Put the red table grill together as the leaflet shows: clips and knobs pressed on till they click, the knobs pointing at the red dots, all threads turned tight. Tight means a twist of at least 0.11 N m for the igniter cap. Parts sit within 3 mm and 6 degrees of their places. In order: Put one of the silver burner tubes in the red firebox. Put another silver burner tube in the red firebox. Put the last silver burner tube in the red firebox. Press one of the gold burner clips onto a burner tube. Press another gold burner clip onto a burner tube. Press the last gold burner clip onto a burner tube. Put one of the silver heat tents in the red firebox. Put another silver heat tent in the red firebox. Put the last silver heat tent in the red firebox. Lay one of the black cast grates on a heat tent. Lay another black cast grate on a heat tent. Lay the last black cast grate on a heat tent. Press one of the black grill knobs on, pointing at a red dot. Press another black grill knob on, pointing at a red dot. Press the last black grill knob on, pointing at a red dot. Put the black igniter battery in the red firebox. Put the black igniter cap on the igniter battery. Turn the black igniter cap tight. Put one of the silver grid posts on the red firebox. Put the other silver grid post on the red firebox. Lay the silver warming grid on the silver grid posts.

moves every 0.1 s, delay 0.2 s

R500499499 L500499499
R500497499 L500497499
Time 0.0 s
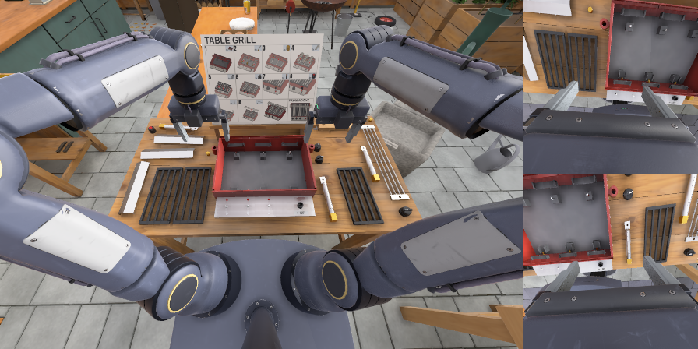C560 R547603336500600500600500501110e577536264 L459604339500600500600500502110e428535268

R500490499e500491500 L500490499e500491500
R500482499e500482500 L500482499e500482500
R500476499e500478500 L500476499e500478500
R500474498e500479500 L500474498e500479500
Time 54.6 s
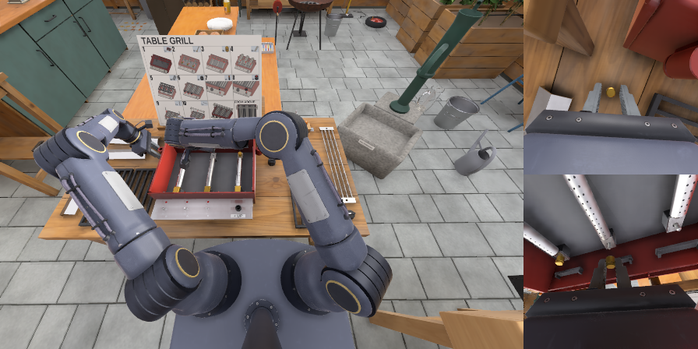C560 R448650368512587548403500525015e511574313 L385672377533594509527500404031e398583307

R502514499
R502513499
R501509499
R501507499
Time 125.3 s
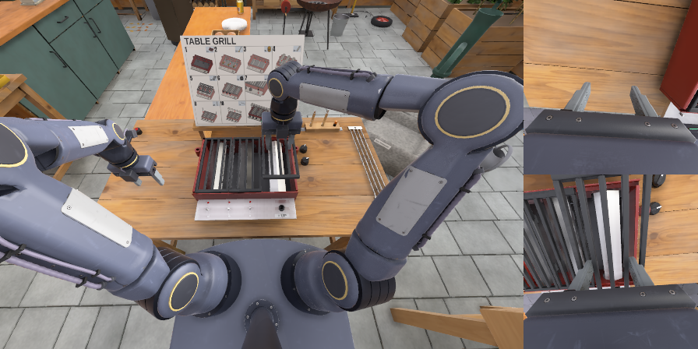C560 R514624347500600499600500502060e569545294 L403644323500600500600500502068e428535268

R501528498499500496500
R501529498498500496500
R502525498498500497500
R501517498499500498500
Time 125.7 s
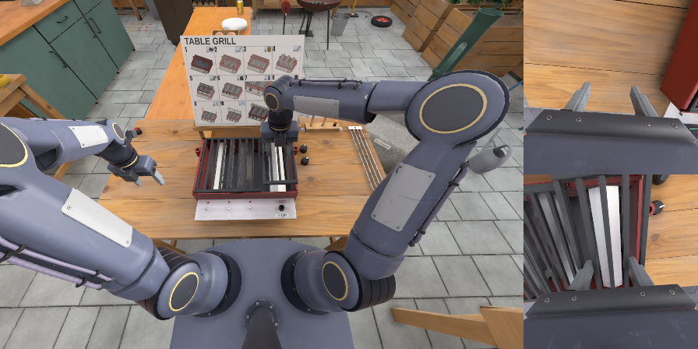C560 R514634347504600498600496502060e567547298 L403644323500600500600500502068e428535268

R501511498
R500505499500500499500
R500501501
R500498502
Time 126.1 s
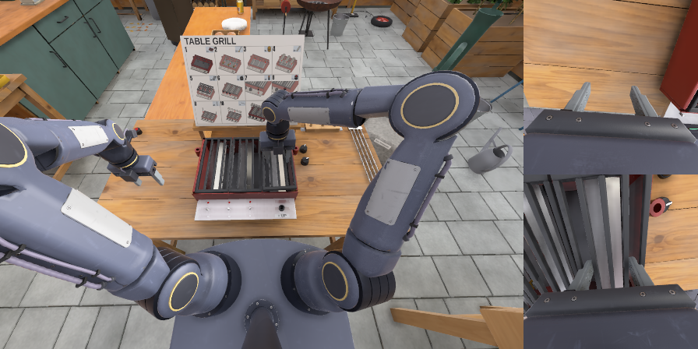C560 R515643347507600497600493502060e564550302 L403644323500600500600500502068e428535268

R501499501502500500500
R501500500503500500500
R499498499
R497497499501500501500
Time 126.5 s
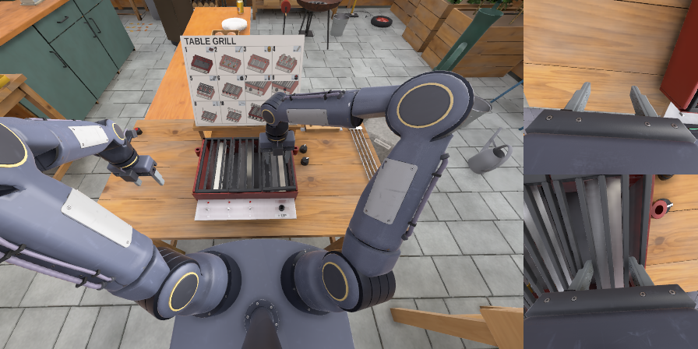C560 R515644347508600498600492502060e564550303 L403644323500600500600500502068e428535268

R498498499500500503500
R499500499500500505500
R500501499500500505500
R500501498500500504500
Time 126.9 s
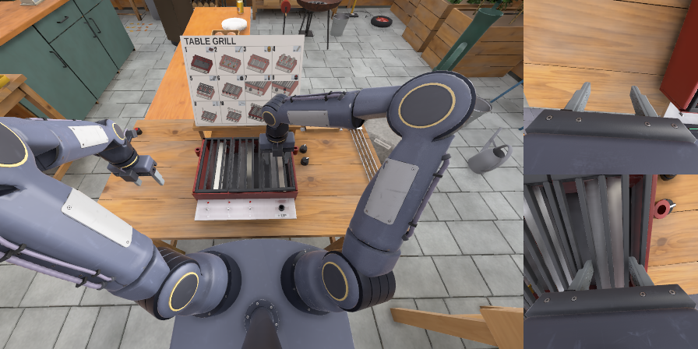C560 R514645347505600499600495502060e564550303 L403644323500600500600500502068e428535268

hold
R500498498500500501500
hold
hold
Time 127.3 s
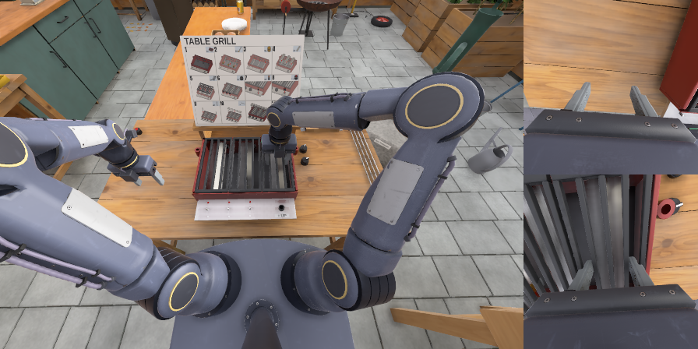C560 R514646347500600499600500502060e567550303 L403644323500600500600500502068e428535268

R500500499500500500510
R500500499500500500508
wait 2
R501498499
R503487501
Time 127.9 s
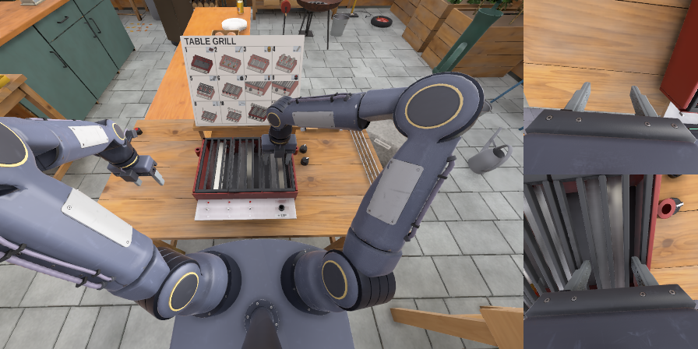C560 R514646347500600499600500502070e567550303 L403644324500600500600500502068e428535268

R507477505500498500500
R517478515503490500500
R527486527506482501500
R533492534509475502500e524506498
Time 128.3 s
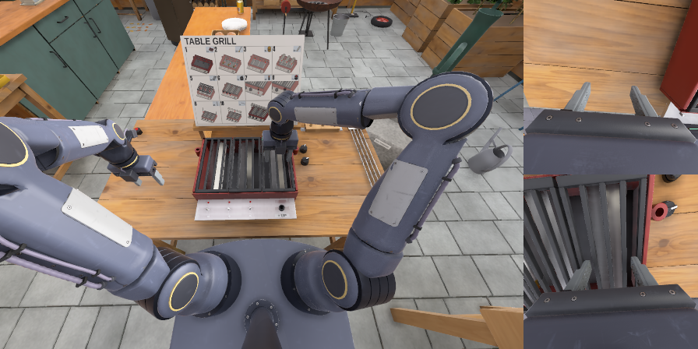C560 R515641348500600500600500503068e568549301 L403644324500600500600500502068e428535268

R534498536510471503500
R534502536510469504500
R532504535510469505500
R532508535509469506500
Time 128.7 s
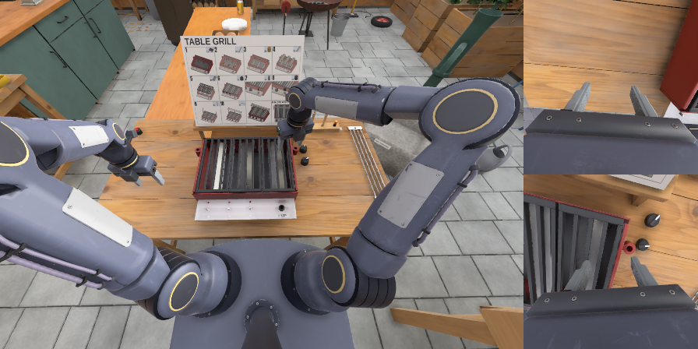C560 R528638362495599510593501537068e577551299 L403644324500600500600500502068e428535268

R530513533508470507500
R526519528507474507500
R522524522506478506500
R513526513503487503500
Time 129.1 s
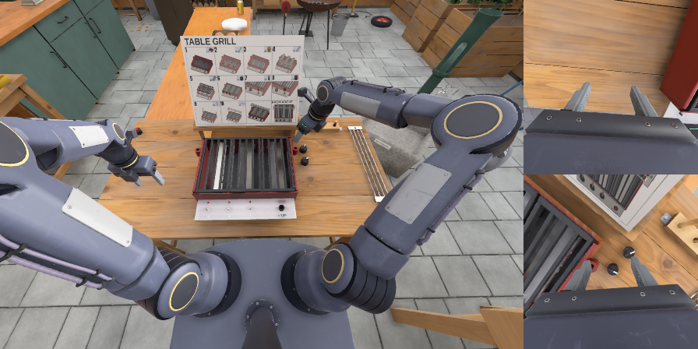C560 R541641378479596517567501575068e589561302 L403644324500600500600500502068e428535268

R506524506501495501500 L500499499
R502514502
R501504500
Re502503500
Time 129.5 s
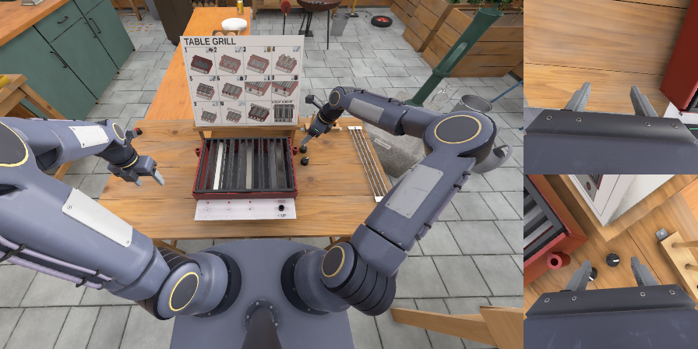C560 R548653384470594516549501587068e596572307 L403644323500600500600500502068e428535268

hold
hold
hold
hold
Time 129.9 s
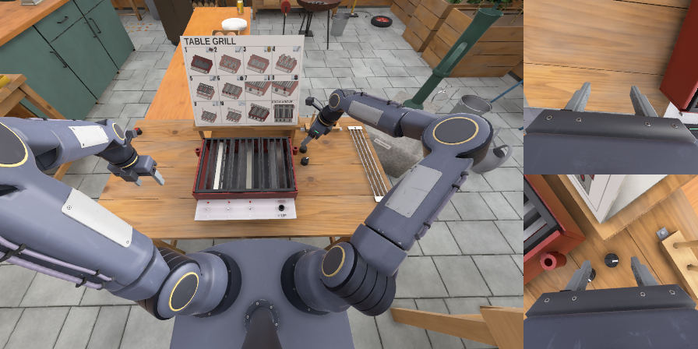C560 R548654385470594516549500587068e597573307 L403644323500600500600500502068e428535268

R499498499
hold
R499499499
hold
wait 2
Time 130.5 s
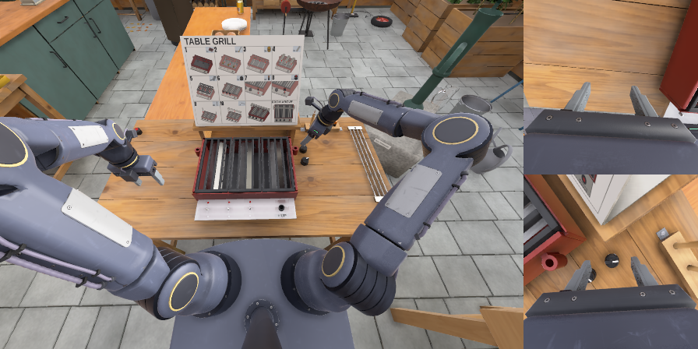C560 R548653385470594516549500587068e597573307 L403644324500600500600500502068e428535268

R500511499500499500500
R500524500
R500533500500498500500
R500535499
R500528499
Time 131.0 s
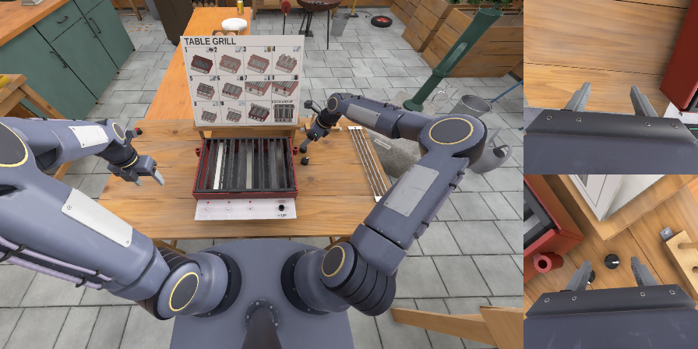C560 R548659385470594516548501588068e597576309 L403644324500600500600500502068e428535268

R500519499501500500500
R500509499
R500502499
hold
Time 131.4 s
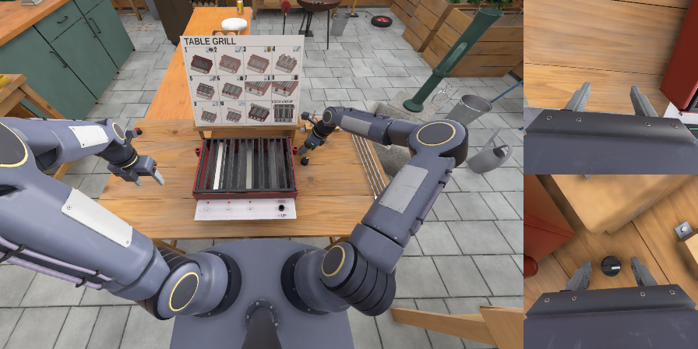C560 R548671385470594516547500588068e597582312 L403644323500600500600500502068e428535268

hold
R500499499500500500460
R500499499500500500460
R500499499500500500460
hold
R500499499500500500460
R500499499500500500460
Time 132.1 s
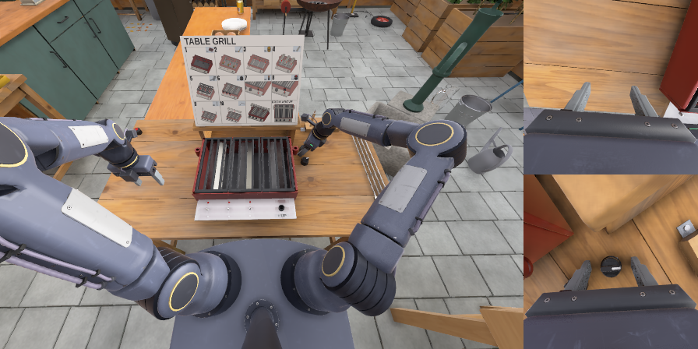C560 R548672385470594516547500588062e597582312 L403644324500600500600500502068e428535268

R500499499500500500464
hold
R500493500
R500481499
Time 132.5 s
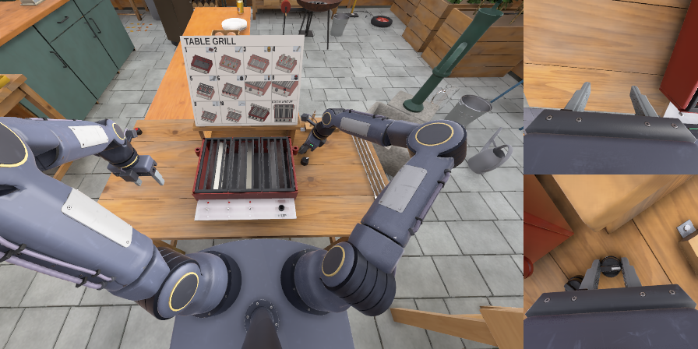C560 R548672385470594516547500588035e597582312 L403644324500600500600500502068e428535268

R501467498
R503457496500499500500e502482487
R506449492500498500500e504479482
R512446486500496500500e506476477
